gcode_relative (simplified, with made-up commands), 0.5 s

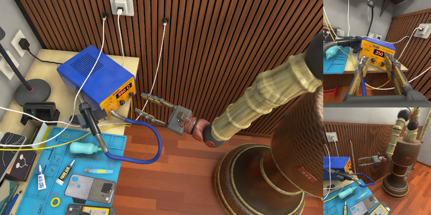R 482 -545 101, 38 -92 -7, -86 -38 33, 48. Camera 718 -174 804, -34 -39 -86, -77 63 2

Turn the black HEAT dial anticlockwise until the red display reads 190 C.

G91 G1 X11.4 Y-29.4 Z-27.1 A0.2 B0.1 C-0.2 S34.9
